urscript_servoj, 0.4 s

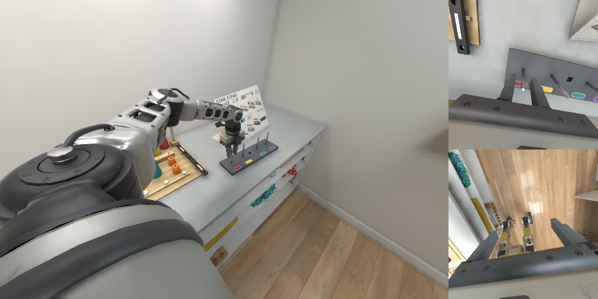R joints 125 42 -98 108 -60 97 -114, 374 -152 392, 0 0 -100, 0 -100 0, 110. L joints 83 57 -107 59 99 -69 88, 495 474 83, 0 0 -100, 100 -6 0, 30. Torso joints 447. Base. Head 49 38. Camera 96 66 553, 51 60 -62, 76 -65 0
servoj([2.1862, 0.7285, -1.7055, 1.8830, -1.0492, 1.6961, -1.9847]) # right
rq_move(0) # right
servoj([1.4485, 0.9959, -1.8619, 1.0375, 1.7232, -1.2012, 1.5309]) # left
rq_move(186) # left
set_torso([0.447])
set_base([0.000, 0.000, 0.0000])
set_head([0.8631, 0.6634])

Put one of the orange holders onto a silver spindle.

servoj([1.5105, 1.0380, -1.8519, 1.0988, 1.6900, -1.2648, 1.5653]) # left
